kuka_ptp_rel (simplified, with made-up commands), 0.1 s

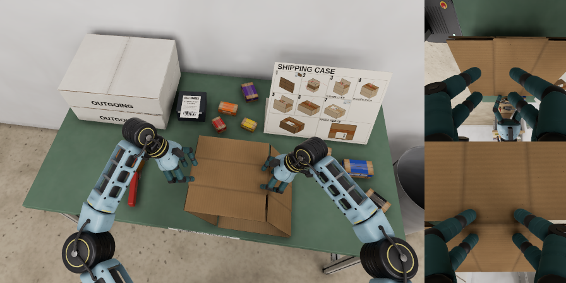R joints 93 10 -81 55 -77 84 44, 579 16 162, -1 37 -93, -100 -2 0, 46, tips 19 -31 131, 19 31 131, -19 31 131, -19 -31 131. L joints 98 55 -74 75 -65 100 29, 525 271 252, 1 -47 -88, 100 1 0, 34, tips 19 25 131, 19 -25 131, -19 -25 131, -19 25 131. Torso joints 572. Base. Camera 173 115 1062, 50 11 -86, 17 -99 -2

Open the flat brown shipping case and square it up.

R: PTP_REL {A1 -0.13, A2 -0.30, A3 -0.09, A4 -0.13, A5 -0.09, A6 -0.22, A7 0.10}
R: GRIP(45.5)
L: GRIP(34.0)
